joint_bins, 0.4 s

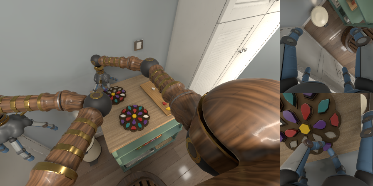R joints 21 82 -94 57 86 -82 14, 865 -154 28, -1 0 -100, 92 39 0, 18, tips 0 -19 179, 139 0 163, 0 19 179, -142 0 161. L joints -45 79 87 116 -81 -97 20, 604 328 119, 0 0 -100, 0 -100 0, 195, tips 0 110 179, 110 0 179, 0 -110 179, -110 0 179. Torso joints 344. Base. Head -32 46. Camera 107 -44 709, 59 -37 -72, -53 -85 0

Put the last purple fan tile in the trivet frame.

128 128 128 128 128 128 128 20 128 127 129 128 128 128 128 129 129 128 128 128 128 128 128 128 128 128 128 255 128 128 128 128 128 128 128 128 128 128 128 128 128 128 128 128 128 128
